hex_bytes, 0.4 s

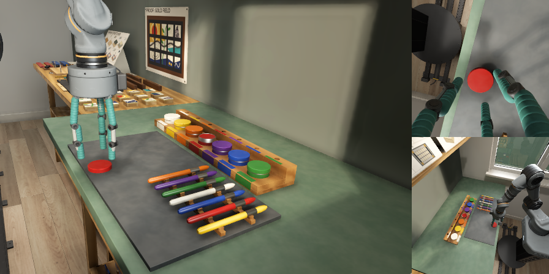R -241 301 700, 1 100 0, -5 0 100, 66. Base. Camera 1158, 2 34 94, 100 -5 0

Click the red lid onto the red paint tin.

80C8018178008008007CD800800800
